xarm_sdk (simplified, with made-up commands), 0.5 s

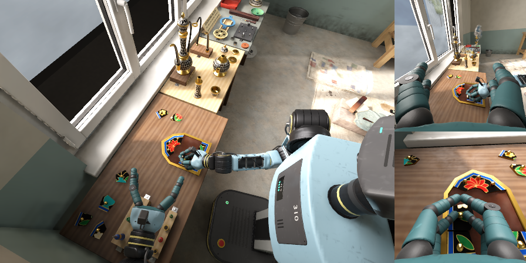R 453 -170 48, 78 -16 -61, -21 -98 -1, 0, tips 19 -6 130, 19 7 130, -19 12 131, -19 -11 132. L 475 21 339, 10 -99 -7, -99 -9 -8, 112, tips 19 66 131, 19 -66 131, -19 -66 131, -19 66 131. Base. Camera 362 142 869, 7 -49 -87, -97 -23 6
right.set_servo_cartesian([452.5, -170.5, 48.0, -179.2, -52.5, -12.7])
right.set_gripper_position(0)
right.move_thumb(18.6, -5.8, 130.4)
right.move_index(18.6, 7.3, 130.4)
right.move_middle(-18.6, 12.4, 131.4)
right.move_ring(-18.6, -11.4, 131.7)
left.set_servo_cartesian([475.0, 21.2, 339.3, -131.7, -83.9, -132.7])
left.set_gripper_position(850)
left.move_thumb(18.6, 66.1, 131.0)
left.move_index(18.6, -66.2, 131.0)
left.move_middle(-18.6, -66.2, 131.0)
left.move_ring(-18.6, 66.2, 131.0)
base.move(0.0, 0.0, 0.0)

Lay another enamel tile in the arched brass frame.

right.set_servo_cartesian([452.4, -170.4, 42.8, -178.6, -51.9, -12.7])
right.move_thumb(18.6, -3.7, 130.0)
right.move_index(18.6, 3.3, 129.4)
right.move_middle(-18.6, 5.3, 129.0)
right.move_ring(-18.6, -4.5, 129.2)
left.set_servo_cartesian([475.0, 21.4, 339.3, -131.3, -83.9, -133.1])
